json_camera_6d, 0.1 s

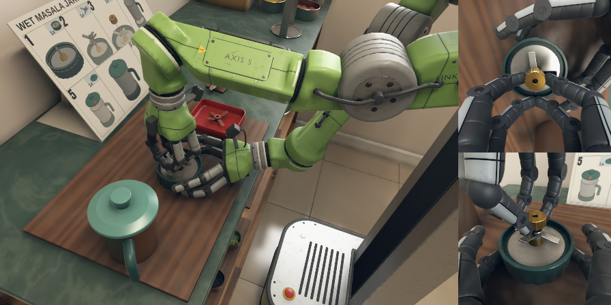R -97 31 703, -98 15 13, -1 -71 71, 126, tips 18 -73 147, 18 70 148, -18 56 145, -18 -51 146. L -116 14 669, -7 69 72, 79 47 -38, 19, tips 18 18 145, 18 -17 146, -18 -4 145, -18 6 145. Base. Camera 568, 7 -70 -71
{"right": {"position": [-0.097, 0.031, 0.703], "rotation": [-0.195, -0.693, -0.695, -0.012, -0.706, 0.708], "gripper": 0.126, "thumb": [0.018, -0.073, 0.147], "index": [0.018, 0.070, 0.148], "middle": [-0.018, 0.056, 0.145], "ring": [-0.018, -0.051, 0.146]}, "left": {"position": [-0.116, 0.014, 0.669], "rotation": [0.603, -0.545, 0.583, 0.795, 0.473, -0.380], "gripper": 0.019, "thumb": [0.018, 0.018, 0.145], "index": [0.018, -0.017, 0.146], "middle": [-0.018, -0.004, 0.145], "ring": [-0.018, 0.006, 0.145]}, "base": [0.000, 0.000, 0.000]}

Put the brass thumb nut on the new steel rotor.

{"right": {"position": [-0.096, 0.035, 0.709], "rotation": [-0.202, -0.688, -0.697, -0.013, -0.710, 0.704], "gripper": 0.126, "thumb": [0.018, -0.073, 0.148], "index": [0.018, 0.070, 0.148], "middle": [-0.018, 0.031, 0.145], "ring": [-0.018, -0.028, 0.145]}, "left": {"position": [-0.122, 0.009, 0.674], "rotation": [0.919, -0.232, 0.319, 0.388, 0.681, -0.621], "gripper": 0.004, "thumb": [0.018, 0.002, 0.139], "index": [0.018, 0.006, 0.135], "middle": [-0.018, 0.017, 0.132], "ring": [-0.018, -0.016, 0.133]}, "base": [0.000, 0.000, 0.000]}
